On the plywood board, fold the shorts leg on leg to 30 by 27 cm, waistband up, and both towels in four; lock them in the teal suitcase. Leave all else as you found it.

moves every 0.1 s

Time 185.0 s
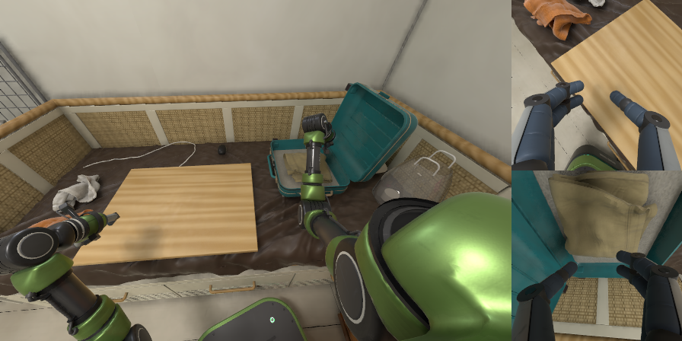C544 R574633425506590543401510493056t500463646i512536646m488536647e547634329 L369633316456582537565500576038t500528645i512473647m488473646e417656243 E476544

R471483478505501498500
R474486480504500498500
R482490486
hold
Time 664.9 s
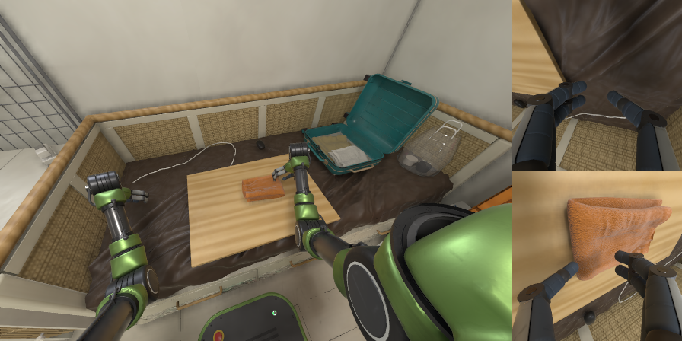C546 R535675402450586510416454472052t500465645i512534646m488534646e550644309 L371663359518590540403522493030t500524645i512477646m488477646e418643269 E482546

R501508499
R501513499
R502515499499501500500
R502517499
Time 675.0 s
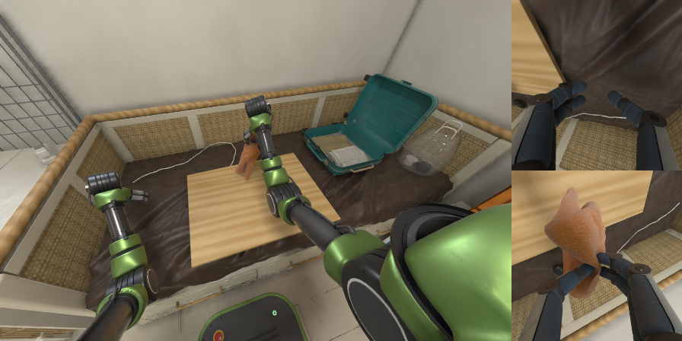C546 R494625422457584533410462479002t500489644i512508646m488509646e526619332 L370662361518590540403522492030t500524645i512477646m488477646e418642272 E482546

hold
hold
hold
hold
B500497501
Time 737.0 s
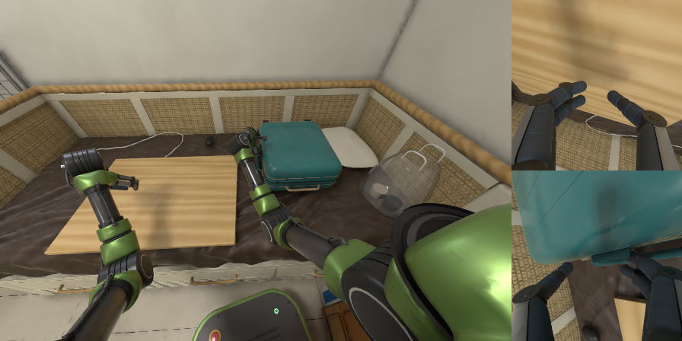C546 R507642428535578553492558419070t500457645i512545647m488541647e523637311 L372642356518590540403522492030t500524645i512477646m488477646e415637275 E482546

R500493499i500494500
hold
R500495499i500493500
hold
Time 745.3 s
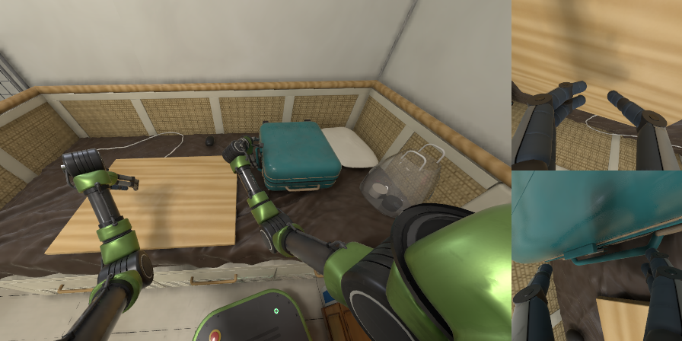C546 R503648419538580547493553415126t500425645i512576646m488573646e522640307 L372642357518590540403522492030t500524645i512477646m488477646e415637275 E482546

R494500496493501497500
R494503495492500497500
R494505493492500497500
R495507492492501497500
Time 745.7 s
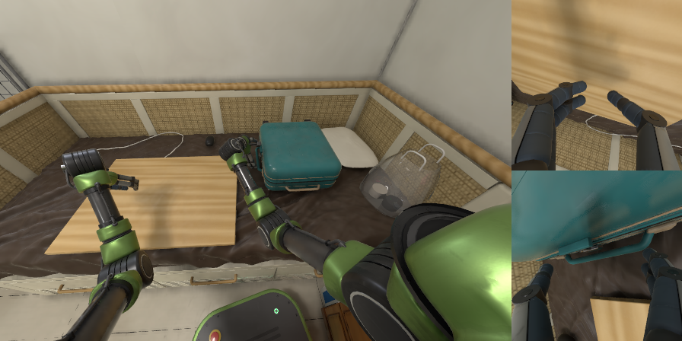C546 R501649418540582541494547412126t500426645i512573646m488573646e519637309 L372642357518590540403522492030t500524645i512477646m488477646e415637275 E482546

R495508492492501497500
R495509493491501497500
R496510493491501496500
R497510494491501496500
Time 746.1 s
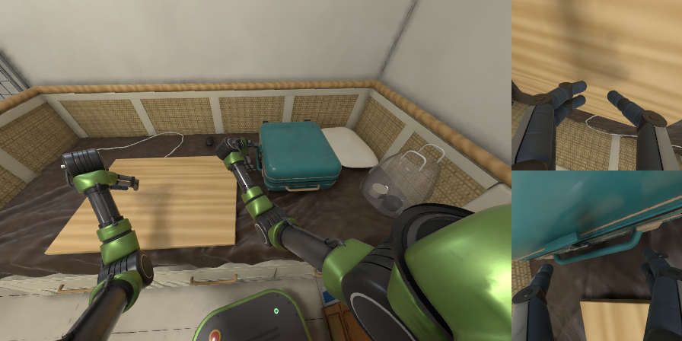C546 R499652415544584532494538408126t500426645i512573646m488573646e517635310 L372642357518590540403522492030t500524645i512477646m488477646e415637275 E482546

R499510496491500496500
R500510497491500497500
R502510498491500497500
R504510499492501497500
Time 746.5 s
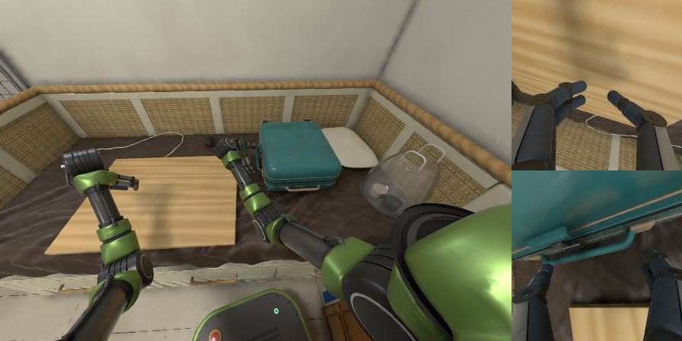C546 R499655414548584524496530405126t500426645i512573646m488573646e516632312 L372642356518590540403522492030t500524645i512477646m488477646e415637275 E482546

R506510500492501497500
R508510500492501497500
R508508500493501497500
R508506500494501498500
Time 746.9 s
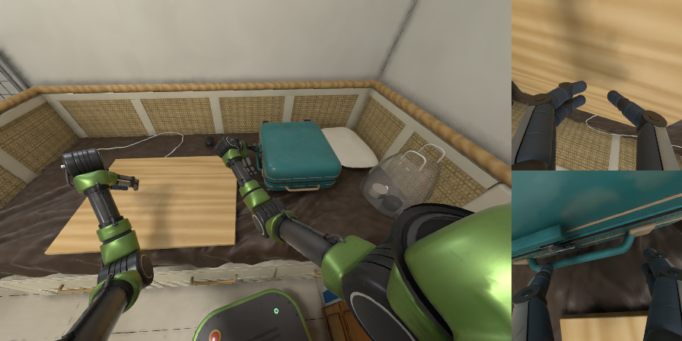C546 R501658414551585516495521402126t500426645i512573646m488573646e515630315 L372642356518590540403522492030t500524645i512477646m488477646e415637275 E482546

R508505500495500498500
R508503500
R508502500
R508501500
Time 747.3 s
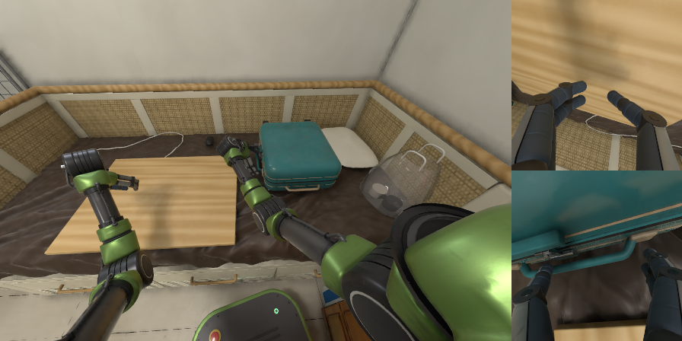C546 R503660414553584511496516401126t500426645i512573646m488573646e516629316 L372642356518590540403522492030t500524645i512477646m488477646e415637275 E482546

R508501500
R508500500
R507500500
R506500500
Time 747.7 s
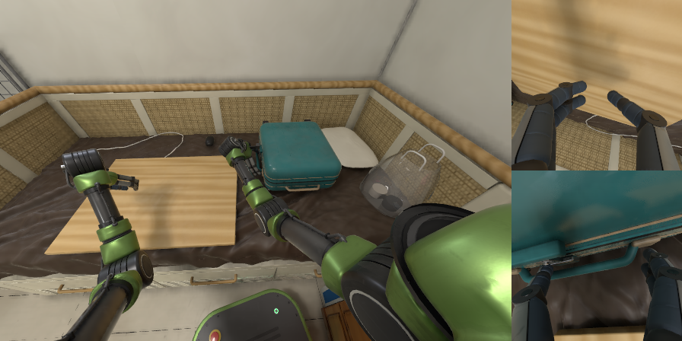C546 R505661414553584511496516401126t500426645i512573646m488573646e517630316 L372642356518590540403522492030t500524645i512477646m488477646e415637275 E482546

hold
hold
hold
hold
R500499499t500508500i500491500m500491500
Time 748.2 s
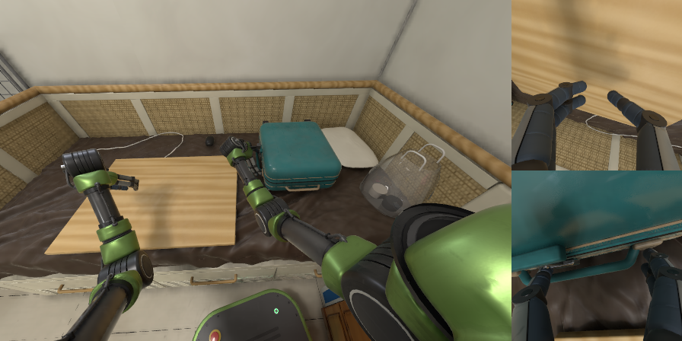C546 R507661414553584511496516401126t500426646i512573646m488573646e518630316 L372642356518590540403522492030t500524645i512477646m488477646e415637275 E482546

R500498498t500512500i500487500m500487500
Rt500512500i500488500m500488500
R501497498t500499500i500497500
R501497498t500512504i500492503m500495502
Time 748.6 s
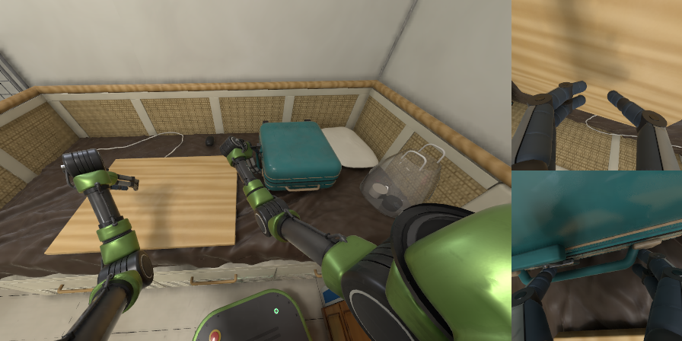C546 R506661414553584511496516401113t500432645i512565646m488560647e518630316 L372642356518590540403522492030t500524645i512477646m488477646e415637275 E482546

Rt500526505i500482504m500486503
R501497498t500537502i500474503m500478502
Rt500534502i500473503
Rt500528498i500466500m500484499
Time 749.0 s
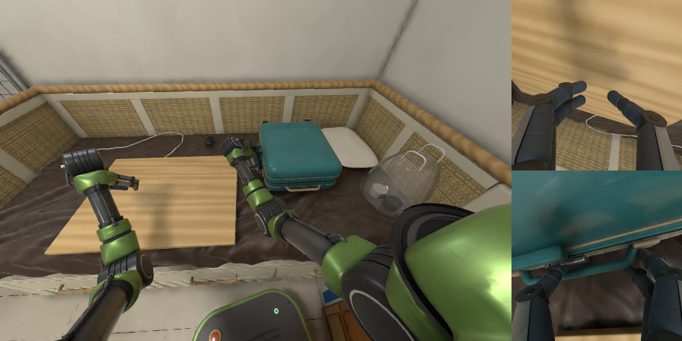C546 R506660414553584511495516401088t500449648i512563647m488544649e518631316 L372642356518590540403522492030t500524645i512477646m488477646e415638275 E482546

Rt500525497i500462499m500485498
Rt500525496i500460498
Ri500468499m500491498
Rt500517498i500474500m500499499
R501498500t500509499i500479500m500505499
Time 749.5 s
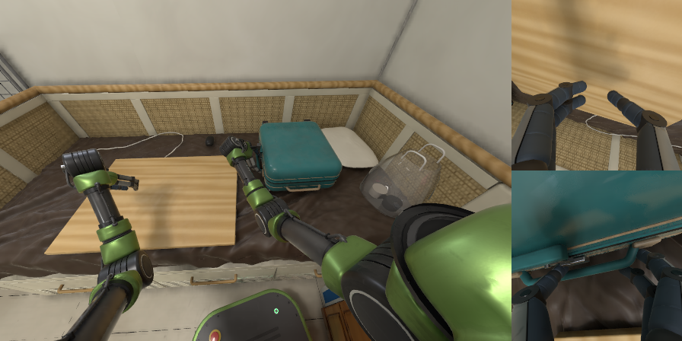C546 R506660414553584511495516401085t500449646i512563646m488540648e518630316 L372642356518590540403522492030t500524645i512477646m488477646e415637275 E482546

R501498500500499500500t500504500i500482501m500508499
Rt500501500i500484501m500510499
Rt500499500i500486502m500511500
Rt500499500i500488502
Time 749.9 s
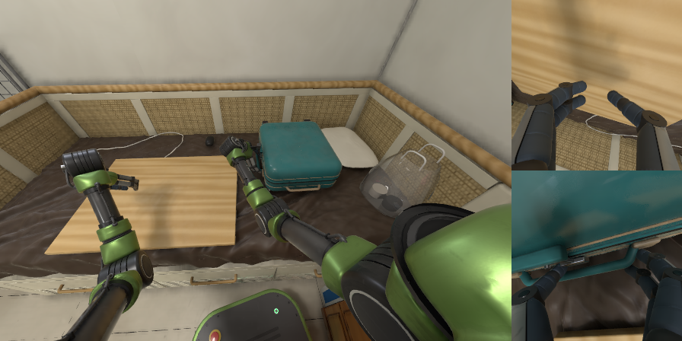C546 R507660414553584511495516401092t500447646i512562645m488550647e518630316 L372642356518590540403522492030t500524645i512477646m488477646e415637275 E482546

Rt500498500m500503500
Ri500490502m500501500
R501500499500500500500t500499500
R501500499
Ri500491501
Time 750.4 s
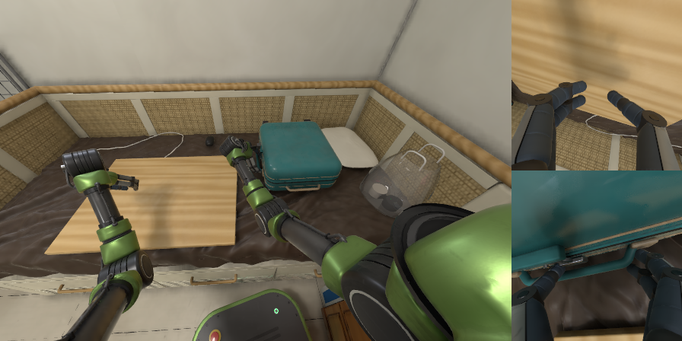C546 R506660414553584511495516401095t500445646i512561646m488552647e518630316 L372642356518590540403522492030t500524645i512477646m488477646e415637275 E482546

hold
R501499499500500500500
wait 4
R501499500t500501500i500497501
R501499500500499500500t500501500i500501500
Rt500499500i500502500m500502500
R500499500t500497500i500503500m500503500
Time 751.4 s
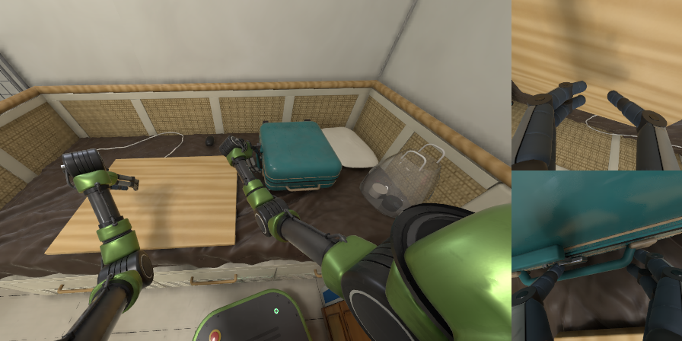C546 R507660414553584510495515401096t500443645i512561646m488552647e518630316 L372642356518590540403522492030t500524645i512477646m488477646e415637275 E482546

Rt500495500i500503500m500505500
Ri500503500
Ri500499500m500505500
Rm500504499
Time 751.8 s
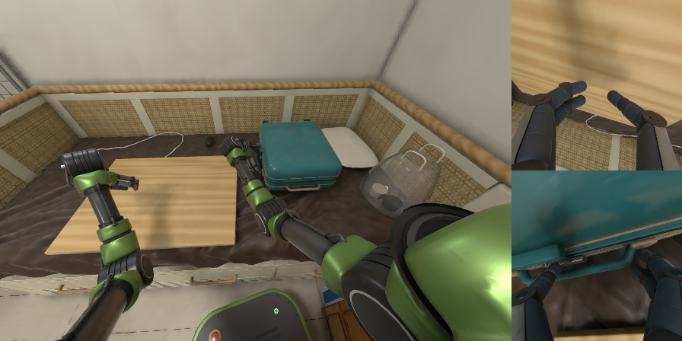C546 R506660414553584511495515401105t500438646i512563646m488558647e518630316 L372642356518590540403522492030t500524645i512477646m488477646e415638275 E482546

Rm500504499
hold
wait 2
R499499499
R498499499i500499501
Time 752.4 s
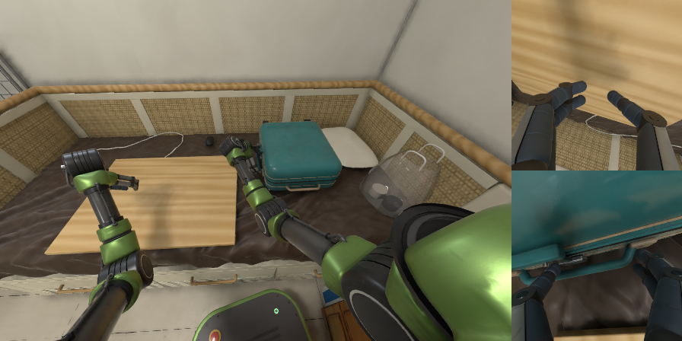C546 R506660414553584511495515401106t500438646i512562646m488561647e518630316 L372642356518590540403522492030t500524645i512477646m488477646e415638275 E482546

R496498499
R495498499
R492497499
R490497499
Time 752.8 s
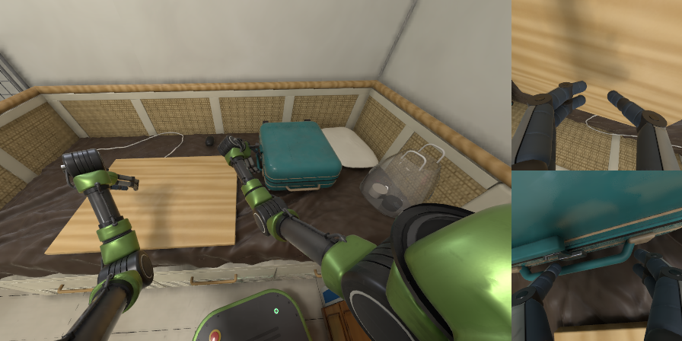C546 R504660414553584511495515401105t500438646i512561647m488561647e517629316 L372642356518590540403522492030t500524645i512477646m488477646e415638275 E482546

R489496499
R490496499
R492496500
hold
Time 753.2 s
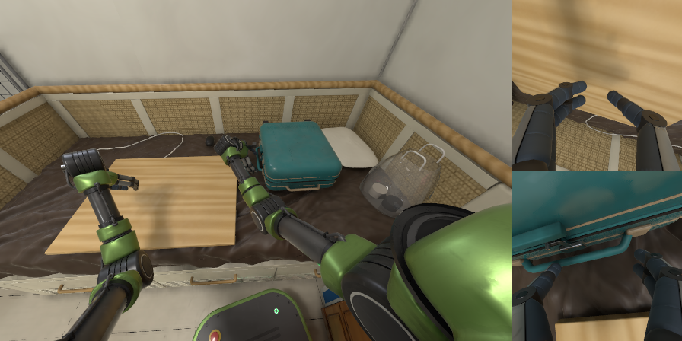C546 R501659414553584511495516401105t500438646i512561647m488561647e515628317 L372642356518590540403522492030t500524645i512477646m488477646e415637275 E482546

hold
R500499499
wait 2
R500498500502500501500t500508500i500493500m500495500
R500496501504499502500t500510500i500490500
